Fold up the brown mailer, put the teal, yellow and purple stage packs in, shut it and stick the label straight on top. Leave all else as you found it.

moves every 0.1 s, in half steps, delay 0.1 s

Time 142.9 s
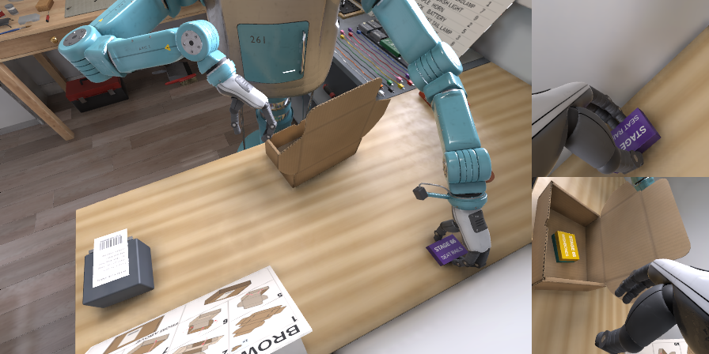C557 R484609355492595471597501477057t516511624i522582625m504582625e395575387 L603651294503600494463507593045t515484625i521425625m504425625e601596392

R450476470502466500500 L490434536500508500500
R452476470502466500500 L488418558500516500500e570474550
R452476470500464500500 L490418572502524502500
R452476470500464500500 L492424580504532502500
R452476470502464500500 L492428584504536502500t500480496
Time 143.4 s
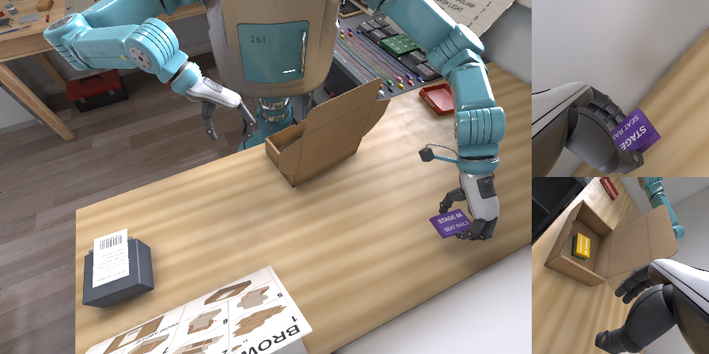C557 R472603347502596471600500509057t516511624i522582625m504582625e388570392 L601633307502600493476507597045t515484625i521425625m504425625e614591402

R452476470502464500500 L492430586504536502500
R452478470502466500500 L490432586506536504500
R462484478500474502500 L488436588506538504500
R482492490500486502500 L488440592506540502500
L486444596506540502500
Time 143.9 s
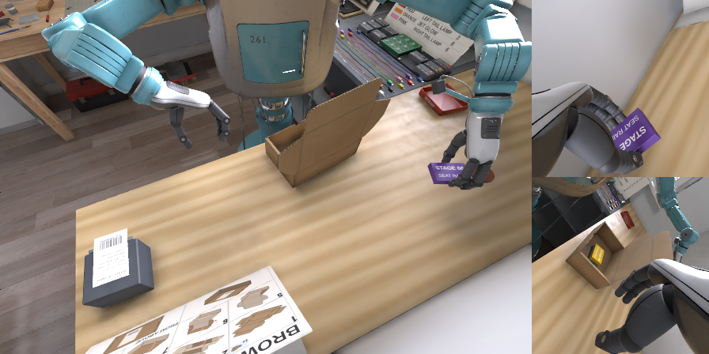C557 R461597341511596474593500536057t516511624i522582625m504582625e388569391 L598616330499600496510504599045t515484624i521425625m504425625e630578420

L482448596506538504500
L478452596506540504500
L474456596508540502500
L470458596508540502500
L464462596508540502500e496438560
